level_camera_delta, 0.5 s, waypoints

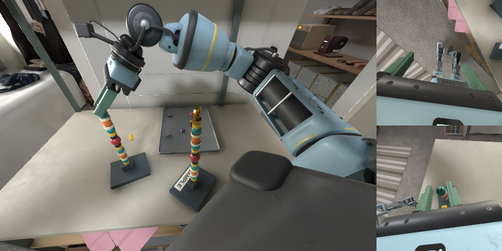R -216 181 284, -61 73 -32, -46 0 89, 32. L -268 181 -61, 0 100 0, 73 0 68, 110. Base. Head -43 40. Camera 468, 0 65 76, 100 0 0

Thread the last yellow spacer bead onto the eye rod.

R501498499501499500500 L501499499500500500500 B500500500 E501500
